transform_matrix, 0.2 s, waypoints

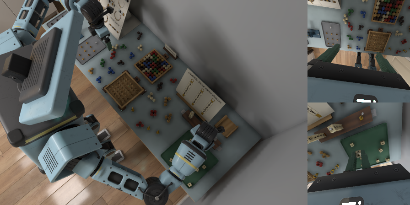R 481 -460 136, -1 1 -100, -2 -100 -1, 15. L 381 193 292, 0 0 -100, 0 -100 0, 110. Base. Camera 215 -527 1310, 17 29 -94, 82 -57 -3
right matrix: 1.000 -0.024 -0.006 0.481 -0.024 -1.000 0.008 -0.460 -0.006 -0.007 -1.000 0.136; gripper: 0.015
left matrix: 1.000 0.001 0.000 0.381 0.001 -1.000 0.001 0.193 0.000 -0.001 -1.000 0.292; gripper: 0.110
base: 0.000 0.000 0.000

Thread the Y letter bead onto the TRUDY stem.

right matrix: 0.992 0.124 0.006 0.530 0.124 -0.992 0.005 -0.477 0.006 -0.004 -1.000 0.155; gripper: 0.000
left matrix: 1.000 0.001 0.000 0.381 0.001 -1.000 0.000 0.193 0.000 0.000 -1.000 0.292
